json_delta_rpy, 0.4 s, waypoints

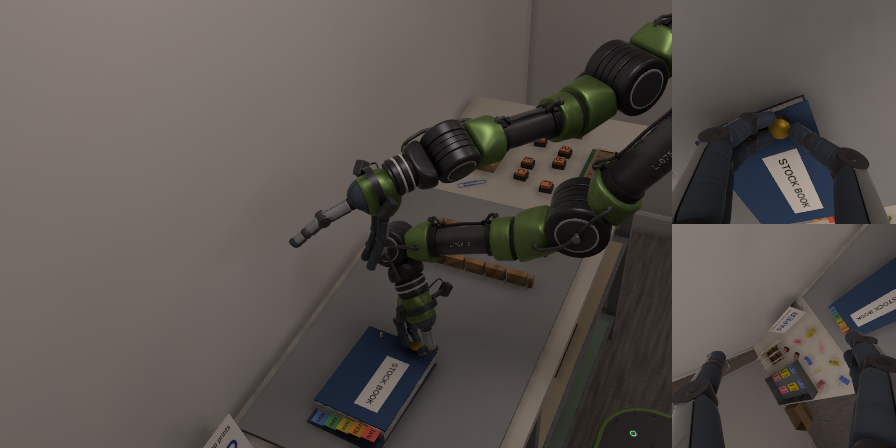R 610 484 430, 47 42 -78, -47 -62 -62, 126, tips 0 -75 145, 12 74 147, -12 74 146. L 552 326 64, 3 -3 -100, -85 52 -4, 14, tips 0 13 143, 12 -17 146, -12 -17 146. Base. Camera 97 1275 1243, 42 -65 -63, -88 -47 -10

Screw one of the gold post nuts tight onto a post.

{"right": {"position": {"x": 0.6, "y": 0.5, "z": -0.5}, "rotation": {"roll": -0.4, "pitch": 0.5, "yaw": 0.1}, "thumb": {"thumb_x": 0.0, "thumb_y": 0.2, "thumb_z": -0.1}, "index": {"index_x": 0.0, "index_y": 0.3, "index_z": -0.1}, "middle": {"middle_x": 0.0, "middle_y": -0.1, "middle_z": 0.1}}, "left": {"position": {"x": 4.9, "y": 4.7, "z": 0.7}, "rotation": {"roll": 0.3, "pitch": 0.2, "yaw": -50.5}, "grip": 0.00, "thumb": {"thumb_x": 0.0, "thumb_y": -14.5, "thumb_z": -6.4}, "index": {"index_x": 0.0, "index_y": 14.8, "index_z": -5.5}, "middle": {"middle_x": 0.0, "middle_y": 14.7, "middle_z": -5.5}}, "base": {"forward": -0.2, "left": 0.6, "turn_left": 0.0}}
